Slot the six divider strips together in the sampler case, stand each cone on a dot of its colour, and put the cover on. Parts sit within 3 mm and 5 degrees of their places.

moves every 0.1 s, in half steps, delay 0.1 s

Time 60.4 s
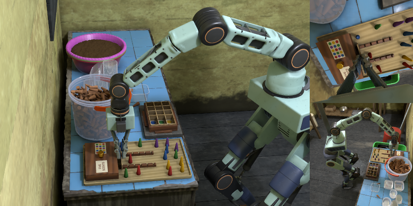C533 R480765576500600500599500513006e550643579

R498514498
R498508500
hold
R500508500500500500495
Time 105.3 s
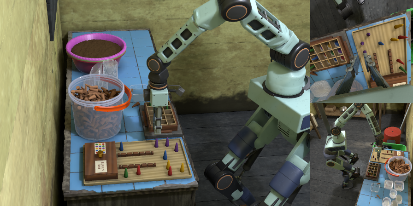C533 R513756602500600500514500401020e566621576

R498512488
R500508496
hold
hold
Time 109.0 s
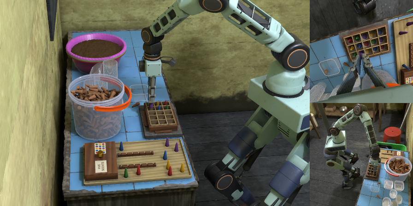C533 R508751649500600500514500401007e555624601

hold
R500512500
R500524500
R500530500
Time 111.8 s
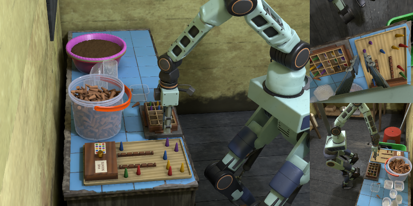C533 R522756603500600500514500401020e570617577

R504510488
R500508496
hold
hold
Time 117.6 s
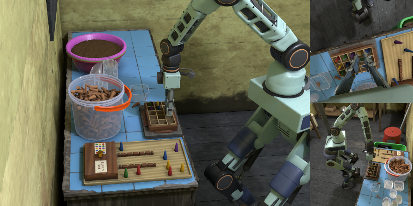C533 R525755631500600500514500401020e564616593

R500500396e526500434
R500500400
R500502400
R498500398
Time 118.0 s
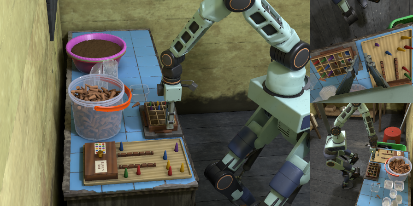C533 R525755608500600500514500401020e570615579

R498500396
R500500398
R500500400
R498500404e530516448
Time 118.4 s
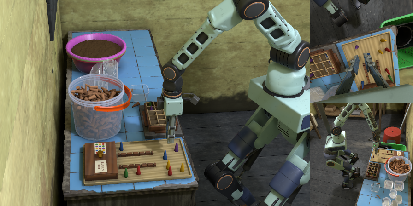C533 R524755586500600500514500401020e576617568

R498502410
R500504422
R500504436
R500508456
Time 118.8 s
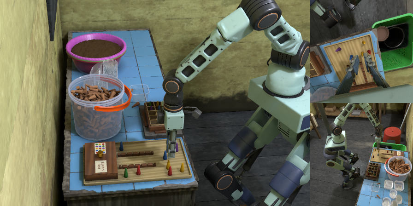C533 R524756566500600500514500401020e582620557

R500512472
R500512486
R500508496
hold
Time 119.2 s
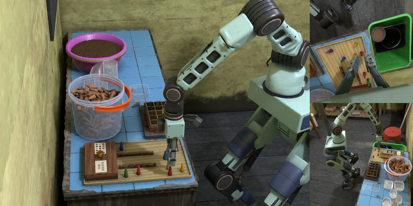C533 R524758559500600500514500401020e583623554

hold
R500500500
hold
hold
R498508500
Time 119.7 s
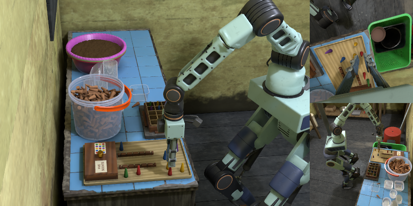C533 R524758559500600500514500401020e583623554

R496518500
R498522500
R500520498
R500514498
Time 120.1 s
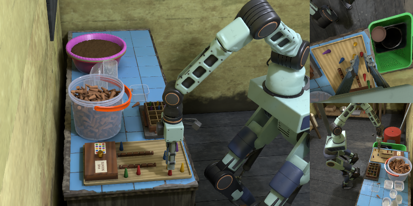C533 R524762559500600500513500401020e581625554

R500510500
hold
R500502500
hold
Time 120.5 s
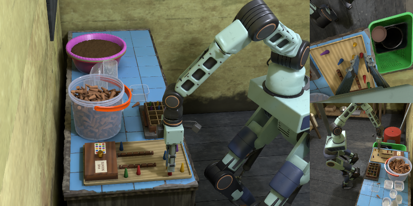C533 R524764559500600500514500401020e580626553

R500500500500500500487
hold
hold
hold
R500488500
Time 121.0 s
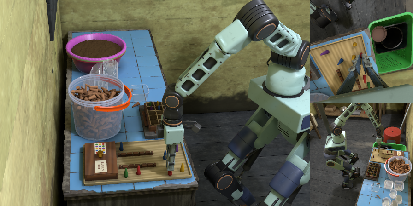C533 R524764559500600500514500401007e580626553

R500466500
R500446512500500500497
R498438532e524464518
R494448560
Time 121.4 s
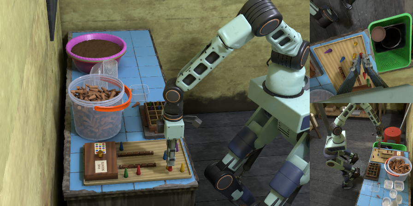C533 R524757560500600500514500401007e583622555

R492474584
R490492600
R490498604
R492500602
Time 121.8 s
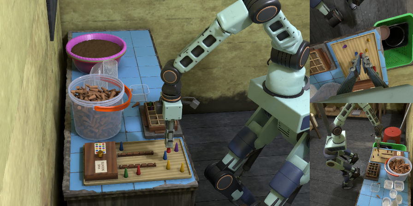C533 R522750577500600499514499401006e581616564

R492502602
R490500604e466500544
R490500604e468504542
R492500602
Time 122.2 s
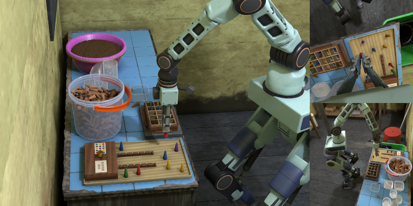C533 R520750600500600499514499401006e574614575

R490500604
R490500602
R492500598
R494500586
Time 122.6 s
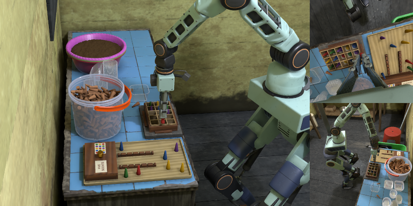C533 R518750622500600499514499401006e566616586

R494502574
R494504556
R496504540e486510514
R498506522
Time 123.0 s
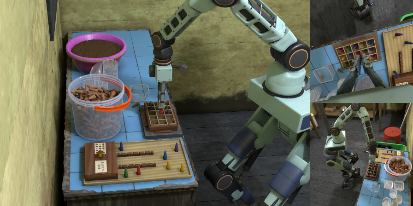C533 R517750639500600499514499401006e562618596

R498506508
R500504502
R500502500
hold
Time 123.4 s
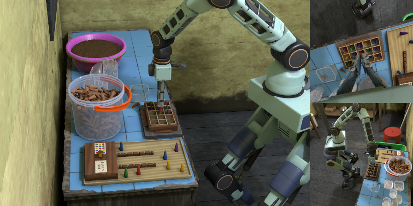C533 R517751642500600500514500401006e560619597

hold
hold
R500512500
R500524500
R500530500
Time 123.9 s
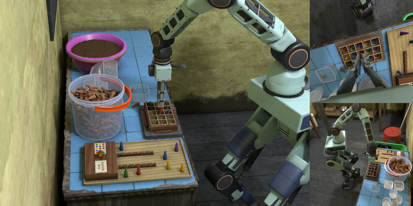C533 R517752642500600500514500401006e559620597

R500528500
R498522500
R500514500
R500508500
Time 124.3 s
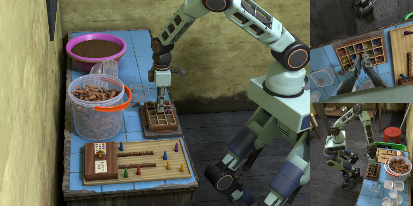C533 R517758642500600500514500401006e557623598

R500502500500500500514
hold
hold
hold
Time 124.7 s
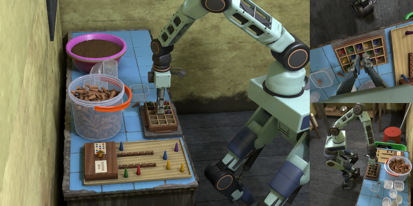C533 R517759642500600500514500401014e556623599

hold
hold
R500488500
R502476494
R504480468
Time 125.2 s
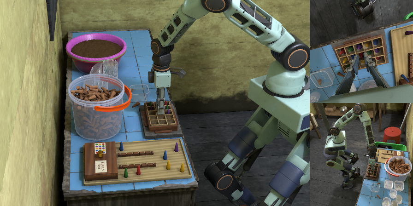C533 R517758642500600500514500401020e557623598

R506490436
R506496412
R508498400e528492438
R508500396e530494434
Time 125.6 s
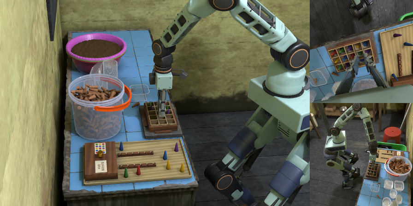C533 R518755629500600500514500401020e561619591

R508500396e530494440
R508500398e530496444
R510500396e532498444
R510500396e534500444
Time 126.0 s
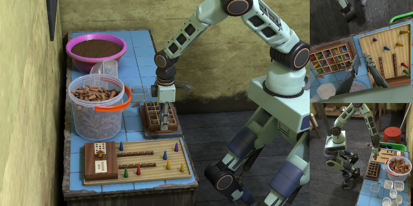C533 R519755607500600500514500401020e568618577

R508500396
R508502400
R508502404
R506502418
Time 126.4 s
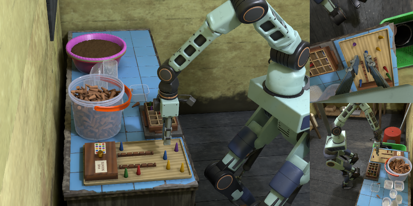C533 R521755584500600500514500401020e576619565

R504504432
R504510454
R504512470
R502510488
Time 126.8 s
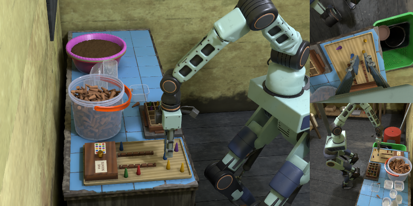C533 R522756569500600500514500401020e580621559

R500508498
hold
hold
hold
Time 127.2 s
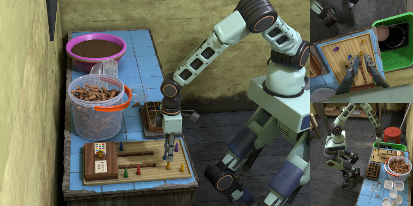C533 R522758567500600500514500401020e579622558

R500508500
R500518500
R500522500
R500520500
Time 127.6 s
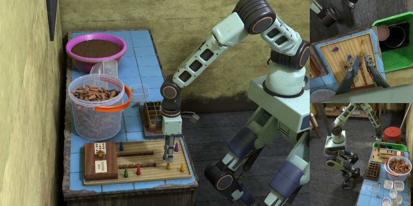C533 R522761567500600500514500401020e578623558

R500514500e496512492
R500510500
hold
hold
